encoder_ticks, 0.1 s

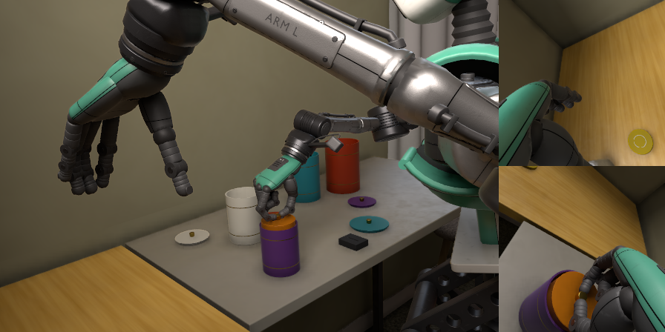R joints 69 39 -71 122 55 -64 22, 421 30 112, 4 4 -100, 55 84 6, 1, tips 17 34 106, 19 56 109, 7 45 62, -10 43 56, -22 42 51. L joints 98 111 -58 112 101 -83 4, 356 496 346, -1 -1 -100, -100 -1 1, 96, tips 15 12 123, 21 -106 124, 4 -106 125, -13 -107 122, -28 -104 102. Torso joints 222. Base. Camera 24 850 477, 47 -85 -26, -88 -46 -8
2836,2492,1238,3437,2676,1324,2304,1,17,34,106,19,56,109,7,45,62,-10,43,56,-22,42,51,3168,3316,1391,3321,3196,1101,2093,96,15,12,123,21,-106,124,4,-106,125,-13,-107,122,-28,-104,102,222,0,0,2048

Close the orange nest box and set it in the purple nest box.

2836,2497,1219,3436,2664,1342,2309,0,20,52,96,22,38,96,7,44,63,-10,43,56,-22,42,51,3168,3316,1393,3320,3196,1100,2093,96,15,12,123,21,-106,124,4,-106,125,-13,-107,122,-28,-104,102,222,0,0,2048
